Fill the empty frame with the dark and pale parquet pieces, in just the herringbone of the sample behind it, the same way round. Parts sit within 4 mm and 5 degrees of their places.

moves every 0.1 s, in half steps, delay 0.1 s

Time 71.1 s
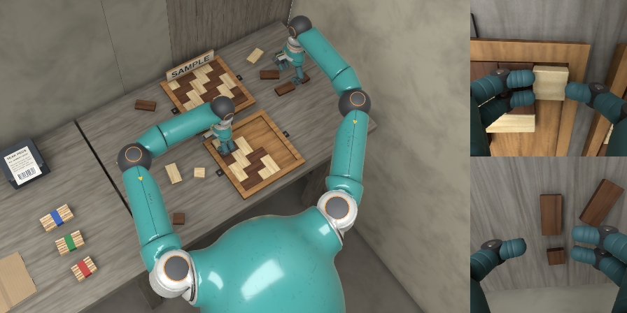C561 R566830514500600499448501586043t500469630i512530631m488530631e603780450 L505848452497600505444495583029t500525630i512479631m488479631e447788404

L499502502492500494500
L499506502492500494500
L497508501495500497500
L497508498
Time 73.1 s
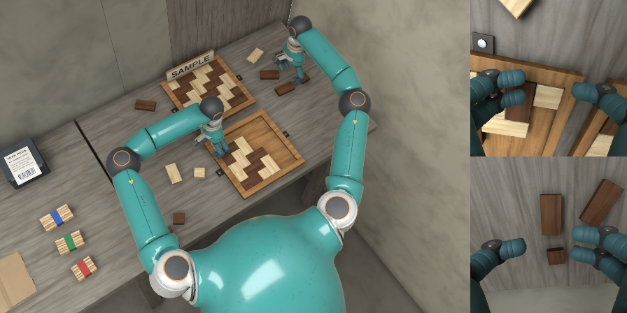C561 R566830514500600499448501586043t500469630i512530631m488530631e603780450 L495845444500600500427500569044t500531630i512470631m488470631e436786398

L420484432500470500500
L422482433499470502500
L422480433497470501500
L422480433498470499500
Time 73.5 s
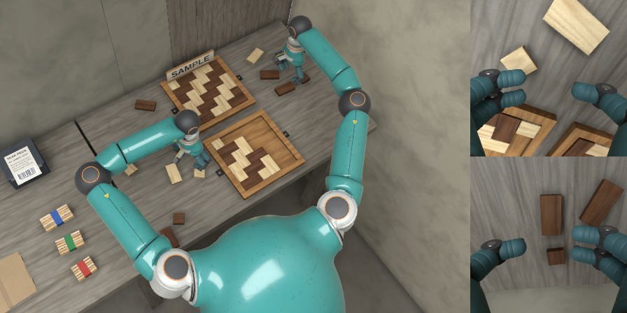C561 R566830514500600499448501586043t500469630i512530631m488530631e603780450 L478841429500600500414500550044t500531630i512470631m488470631e418784384

L422480433498470499500e438478416
L422480433497470501500
L424480434499470502500
L422480433499470502500
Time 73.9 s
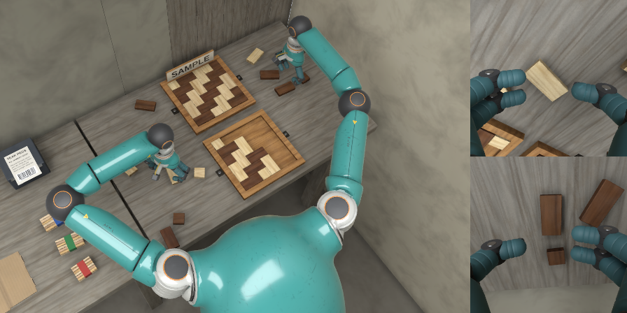C561 R566830514500600499448501586043t500469630i512530631m488530631e603780450 L459836413500600500404500526044t500531630i512470631m488470631e406780364

L423480432497470501500
L427480437497470501500
L436480445499470502500
L448482456499472502500
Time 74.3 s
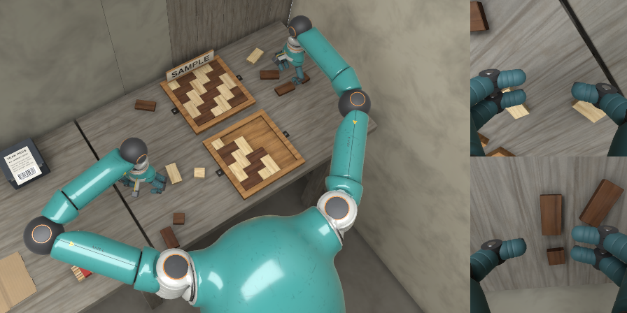C561 R566830513500600499448501586043t500469630i512530631m488530631e603780450 L445832401500600500400500507044t500531630i512470631m488470631e400777342

L463488468498476499500
L479492481500484500500
L491496492499492502500
hold
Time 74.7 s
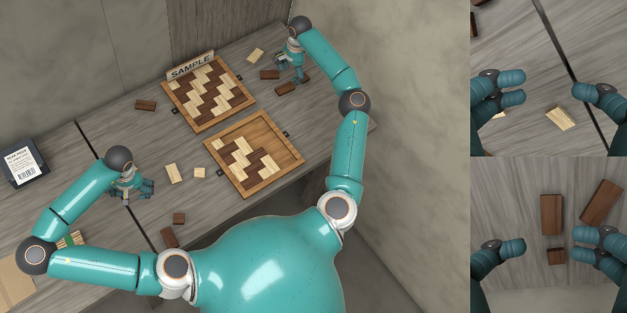C561 R566830513500600499448501586043t500469630i512530631m488530631e603780450 L440830396500600499400500494044t500531630i512470631m488470631e399776334

hold
hold
B500499501
B500497503
B500493507
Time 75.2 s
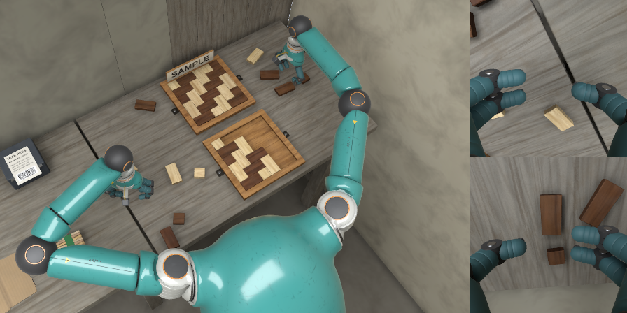C561 R566830514501600499448501585043t500469630i512530631m488530631e603780450 L440830396500600499400499493044t500531630i512470631m488470631e399776334

B501488511
L502500501 B502483515
B502479518
B502475521
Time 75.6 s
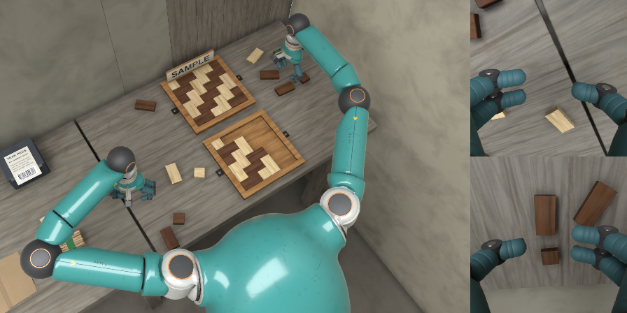C561 R564830517501600499445501584043t500469630i512530631m488530631e604780456 L443830395500600499401499490044t500531630i512470631m488470631e405776331

B502472525
B503470528
B503468529
B503465531
